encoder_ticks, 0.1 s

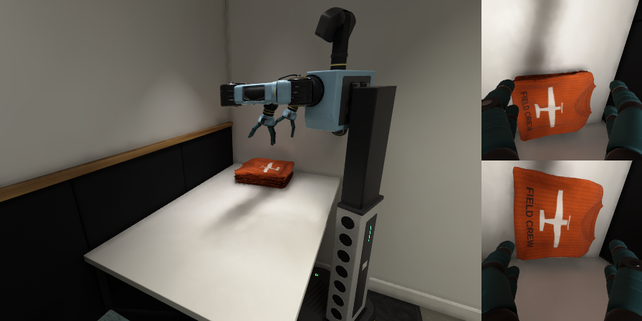R joints 24 27 -25 125 40 -107 9, 452 -135 325, 31 21 -93, 76 54 38, 112, tips 19 -66 131, 19 66 131, -19 66 131, -19 -66 131. L joints 88 33 -96 120 -108 91 115, 412 85 317, 22 11 -97, 86 45 25, 112, tips 19 67 131, 19 -66 131, -19 -66 131, -19 66 131. Torso joints 879. Base. Camera -487 991 606, 73 -61 -31, -65 -76 -3
2323,2356,1765,3473,2502,830,2154,112,19,-66,131,19,66,131,-19,66,131,-19,-66,131,3050,2423,961,3409,817,3082,3357,112,19,67,131,19,-66,131,-19,-66,131,-19,66,131,879,0,0,2048

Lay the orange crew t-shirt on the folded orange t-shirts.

2353,2365,1742,3466,2525,831,2177,112,19,-66,131,19,66,131,-19,67,131,-19,-66,131,3055,2446,965,3408,828,3079,3332,112,19,66,131,19,-66,131,-19,-66,131,-19,66,131,879,0,0,2048
